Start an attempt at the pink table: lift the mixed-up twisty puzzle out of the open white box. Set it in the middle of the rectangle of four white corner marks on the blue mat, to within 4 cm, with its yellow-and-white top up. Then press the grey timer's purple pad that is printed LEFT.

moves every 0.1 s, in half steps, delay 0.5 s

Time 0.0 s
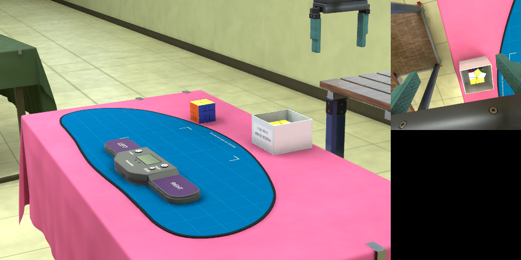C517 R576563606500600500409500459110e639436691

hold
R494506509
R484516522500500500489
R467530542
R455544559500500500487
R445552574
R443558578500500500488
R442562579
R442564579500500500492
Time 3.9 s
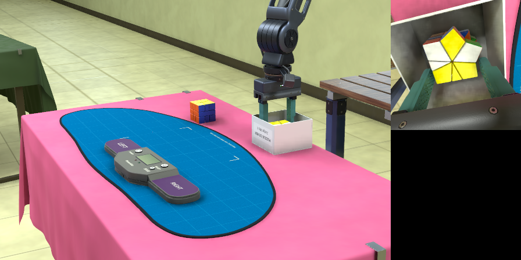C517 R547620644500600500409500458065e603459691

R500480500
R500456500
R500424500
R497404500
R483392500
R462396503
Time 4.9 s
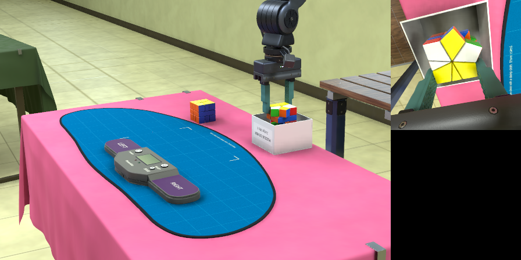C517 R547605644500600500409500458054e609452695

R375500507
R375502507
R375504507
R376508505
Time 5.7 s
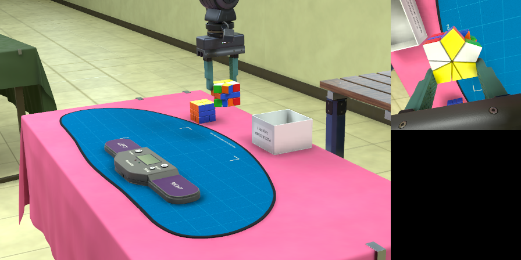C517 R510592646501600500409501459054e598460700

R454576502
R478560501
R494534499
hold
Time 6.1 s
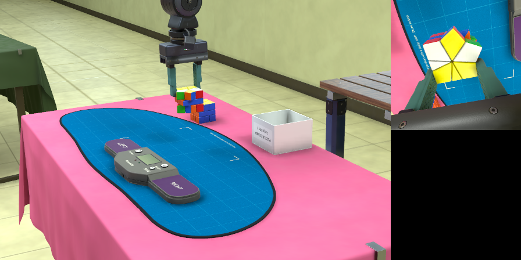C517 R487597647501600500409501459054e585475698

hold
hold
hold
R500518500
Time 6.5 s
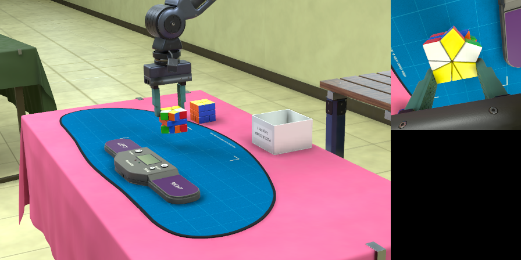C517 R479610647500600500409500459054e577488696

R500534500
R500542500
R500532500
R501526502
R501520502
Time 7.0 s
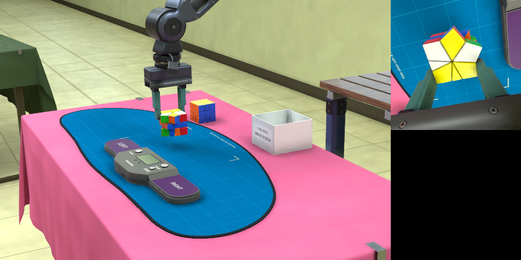C517 R479610647500600500409500459054e576489696

R500510500
hold
hold
R500500500500500500516
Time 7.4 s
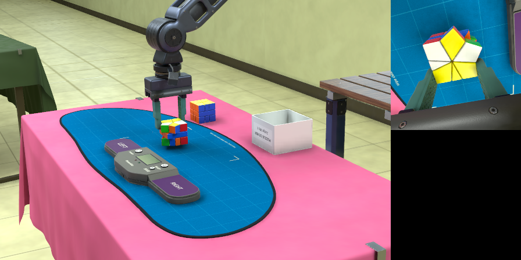C517 R479617647500600500409500459054e574492695

hold
hold
hold
hold
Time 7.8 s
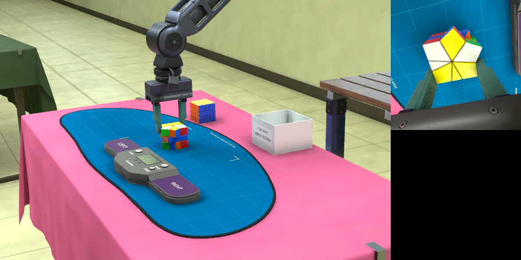C517 R479619647500600500409500458054e574494695

hold
hold
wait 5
R500478500
R499458498500500500460
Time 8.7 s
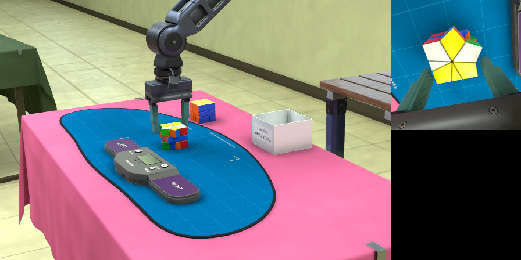C517 R479619647500600500409500458070e574494695

R484440492500500500460e508484507
R468444484500500500460e498504501
R446460475
R432480469500500500460
R422496466500500500460
R421502465501500502470
R424512465
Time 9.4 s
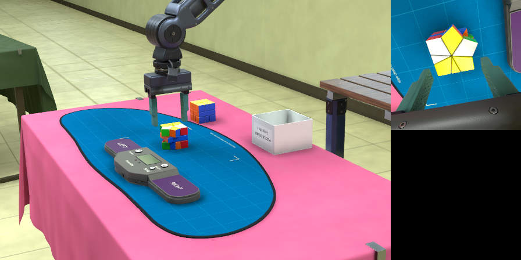C517 R479613647500600500409500458070e575491696

R428524467
R442542473
R460556480
R478556491
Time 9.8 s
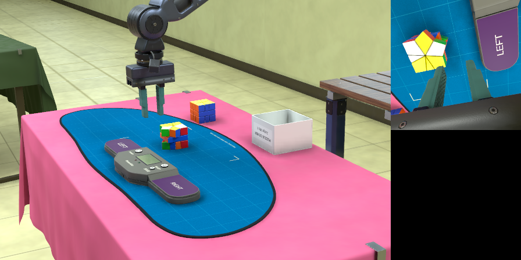C517 R467608641501600500409500458030e571501692

R490548497
R497528500
hold
hold
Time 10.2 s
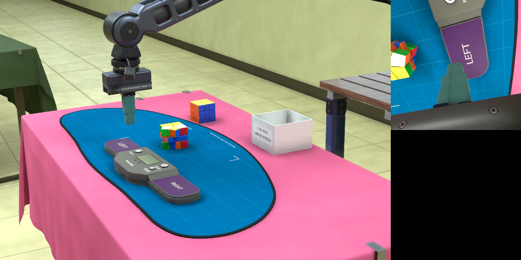C517 R454612635500600500409500458000e565524685

hold
R502506499
R500514500
R500518500
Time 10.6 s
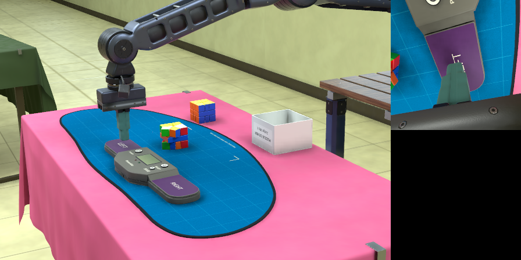C517 R451621634500600500409500458000e563535683

R500518500
R500514500
R500512500
hold
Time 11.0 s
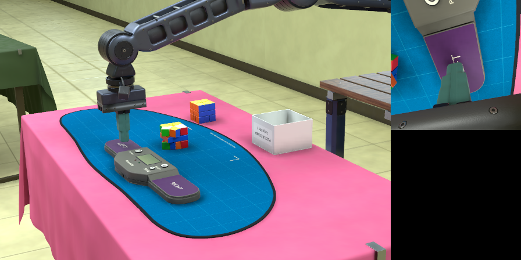C517 R451621634500600500409500458000e563535683

R500508500
hold
hold
R500490500
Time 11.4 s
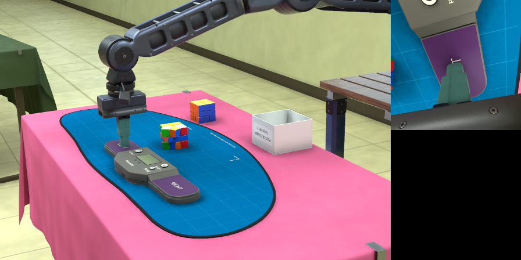C517 R451624634500600500409500458000e563537683

R500470500
R500440500
R500418500500500500540
R500402500500500500540
R500396500500500500540
R500400500500500500540
R500408500499500498540
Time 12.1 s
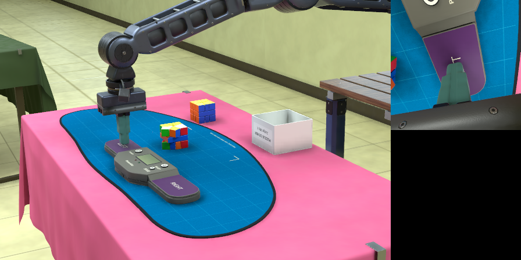C517 R451621634500600500409500458000e563536683

R503430500499500498540
R500450500500500500540
R500474500
R500490500
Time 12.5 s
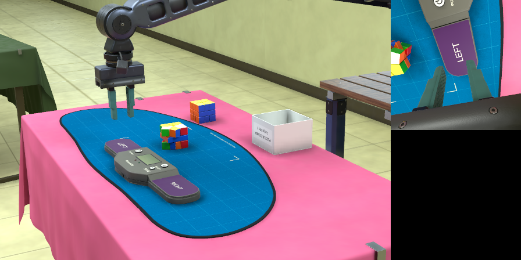C517 R451603634500600500409500458042e564528684

hold
hold
hold
hold
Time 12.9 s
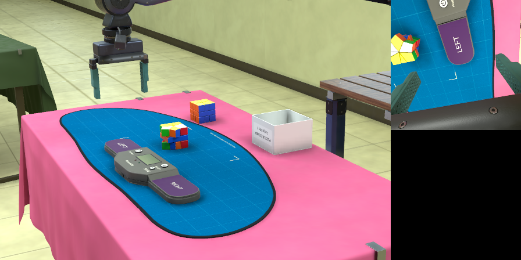C517 R451591634500600500409500458110e566523684

hold
hold
hold
hold
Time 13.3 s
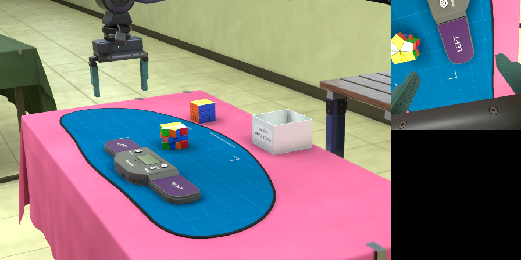C517 R451590634500600500409500458110e566522684

hold
hold
hold
hold
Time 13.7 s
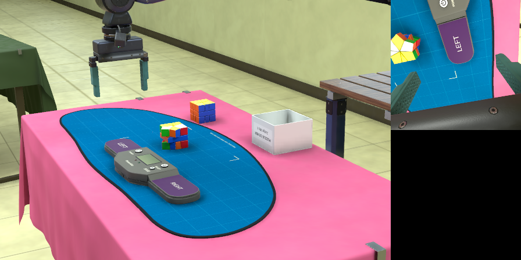C517 R451590634500600500409500458110e566522684

hold
hold
hold
hold
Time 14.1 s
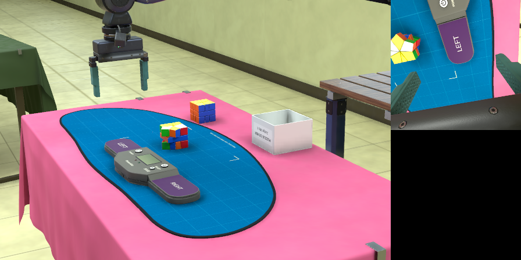C517 R451590634500600500409500458110e566522684

done
